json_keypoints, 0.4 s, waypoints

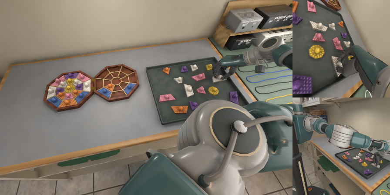R 142 -654 831, 1 0 -100, 97 24 1, 18, tips 15 30 124, 24 62 125, 6 64 125, -10 40 66, -22 39 60. Base. Head -46 57. Camera 97 -57 1345, 38 -39 -84, -72 -69 0
{"arm": {"points": [140.8, -653.1, 950.8, 123.2, -658.1, 830.6, 160.5, -649.1, 830.9], "thumb": [15.4, 30.0, 124.4], "index": [23.9, 62.4, 125.3], "middle": [6.4, 64.4, 124.8], "ring": [-10.1, 40.0, 66.0], "little": [-21.7, 39.2, 59.6]}, "base": [0.0, 0.0, 0.000], "head": [-0.804, 0.999]}

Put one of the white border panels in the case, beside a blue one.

{"arm": {"points": [140.6, -653.5, 951.1, 128.9, -657.2, 831.0, 154.6, -651.0, 831.2], "thumb": [15.4, 33.7, 124.5], "index": [23.9, 55.9, 125.4], "middle": [6.4, 57.3, 125.4], "ring": [-10.2, 40.0, 66.1], "little": [-21.1, 39.2, 59.0]}, "head": [-0.803, 0.998]}
